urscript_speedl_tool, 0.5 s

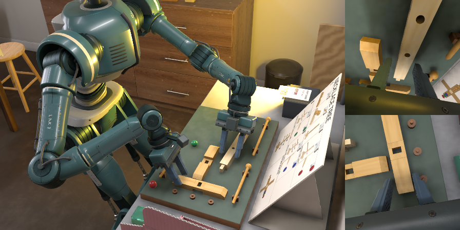R -25 798 805, 35 92 -17, -41 -1 -91, 37. L 130 796 901, -21 90 -37, 87 0 -50, 40. Base. Camera 853, -4 58 81, 100 6 0

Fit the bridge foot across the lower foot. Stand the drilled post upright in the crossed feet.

speedl(in_tool([0.001, 0.001, 0.019, 0.00, 0.00, 0.00]), a=5) # right
rq_move(255) # right
speedl(in_tool([0.000, 0.000, 0.035, 0.00, 0.00, 0.00]), a=5) # left
rq_move(163) # left
set_base([0.000, 0.000, 0.000])
